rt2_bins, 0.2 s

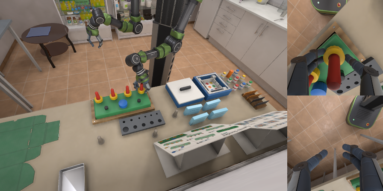R 397 -391 212, 0 0 -100, -37 93 0, 37, tips 0 -28 146, 12 27 147, -12 26 147. L 522 118 96, 1 0 -100, 0 100 0, 47, tips 0 31 146, 12 -32 147, -12 -33 147. Base. Camera 1076 426 814, -56 -29 -78, -51 86 4

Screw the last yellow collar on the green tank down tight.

0 128 128 128 128 128 128 179 128 128 128 128 128 128 128 128 128 128 128 128 128 128 117 192 128 125 126 128 129 127 128 131 127 128 128 128
